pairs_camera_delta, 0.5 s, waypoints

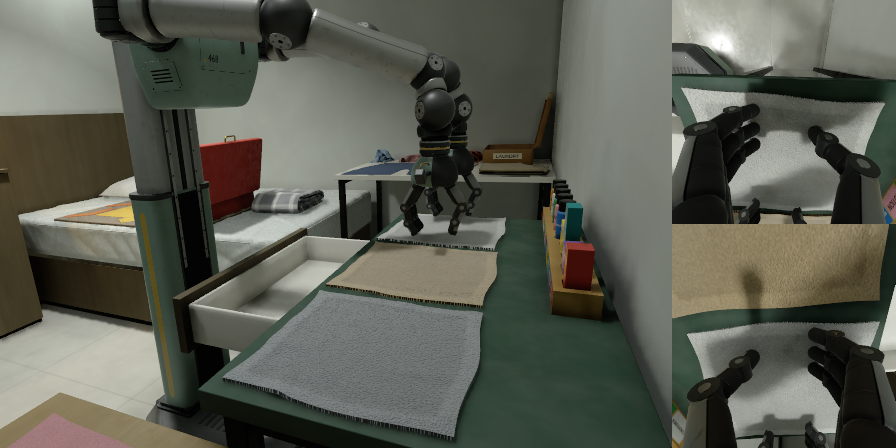R 204 4 884, 5 97 25, -90 -6 43, 56, tips 0 -38 145, 23 36 147, 0 36 146, -23 36 146. L 283 -38 1034, 4 97 25, 89 8 -44, 55, tips 0 37 145, 23 -36 146, 0 -36 146, -23 -35 146. Base. Camera 1121, -5 -97 -25

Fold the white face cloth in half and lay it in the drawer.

R: position x=+0 y=+13 z=+4 rotation rx=-0.1 ry=+0.0 rz=+0.0 grip=+1 index index_x=+0 index_y=+0 index_z=+0 middle middle_x=+0 middle_y=+0 middle_z=+0 ring ring_x=+0 ring_y=+0 ring_z=+0 | L: position x=+1 y=+11 z=+2 grip=+1 thumb thumb_x=+0 thumb_y=+0 thumb_z=+0 index index_x=+0 index_y=+0 index_z=+0 middle middle_x=+0 middle_y=+0 middle_z=+0 ring ring_x=+0 ring_y=+0 ring_z=+0 | base forward=+0 left=+0 turn_left=+0.0
